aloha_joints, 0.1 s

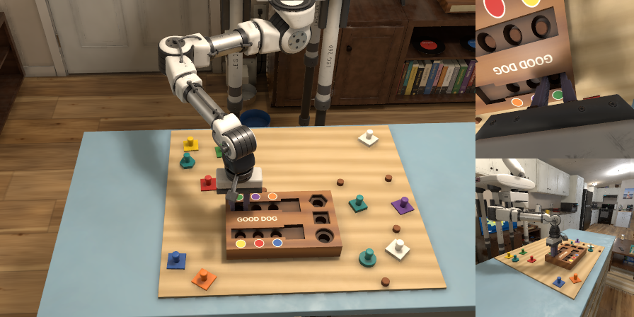R joints 70 94 -92 102 94 -87 32, 723 -164 55, 0 0 -100, 0 -100 0, 23. Torso joints 611. Base. Camera 1590 -194 1093, -71 2 -71, 3 100 0
[1.215, 1.644, -1.613, 1.775, 1.634, -1.512, 0.557, 0.21, 0.611, 0.000, 0.000, 0.000]

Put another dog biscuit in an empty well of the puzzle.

[1.224, 1.688, -1.573, 1.799, 1.683, -1.538, 0.573, 0.31, 0.612, 0.000, 0.000, 0.000]
